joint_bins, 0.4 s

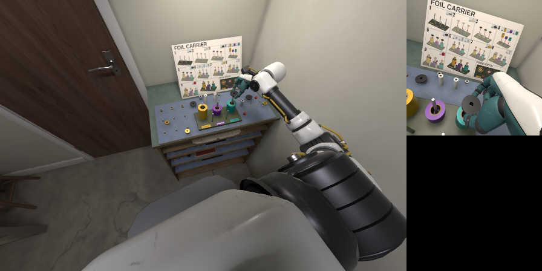R joints 6 52 105 50 -62 40, 499 -424 164, 13 36 -93, 94 -34 0, 23, tips 15 21 124, 15 73 125, 7 45 63, -10 43 56, -22 42 51. Torso joints 404. Base. Camera 57 -35 672, 47 -22 -86, -42 -91 0

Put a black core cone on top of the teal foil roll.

127 125 126 126 130 126 20 128 128 128 128 128 128 128 128 128 128 128 128 128 128 128 128 128 128 128
